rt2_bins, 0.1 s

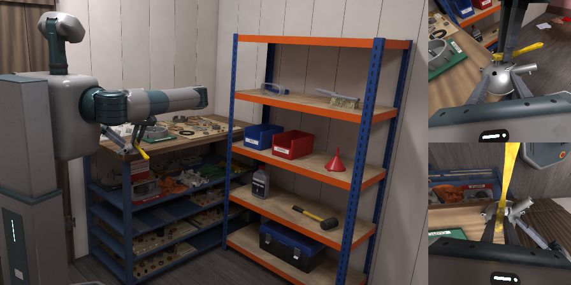R 580 122 922, 3 41 -91, -89 42 16, 21. L 555 188 905, 47 -60 -65, -79 -62 0, 58. Base. Camera -823 -1152 1470, 84 47 -28, 50 -86 4

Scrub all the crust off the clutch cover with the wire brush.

0 123 130 129 128 128 128 254 128 128 128 128 128 128 140 128 128 128
